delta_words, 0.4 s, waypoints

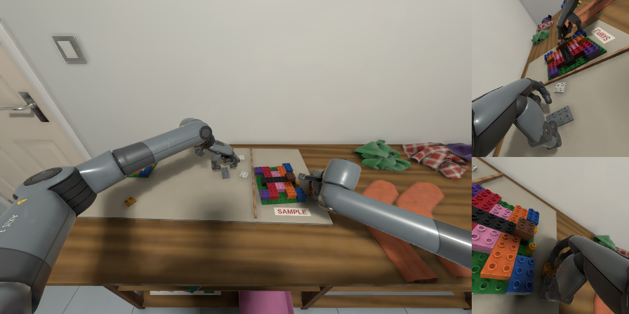R 293 490 416, 0 100 0, 34 0 94, 14, tips 18 25 108, 26 66 109, 6 44 70, -13 40 62. L -45 462 527, 0 100 0, -94 0 -34, 22, tips 17 -20 107, 26 -73 109, 6 -44 75, -13 -40 67. Base. Head 3 38. Camera 505, 0 61 79, 100 0 0

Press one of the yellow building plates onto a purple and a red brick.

R up 4 tipaway 0 close 14t501503499i500495499m500500496r500501496 L away 1 close 1t500500500i500501500m500500500r500499500 B500500500
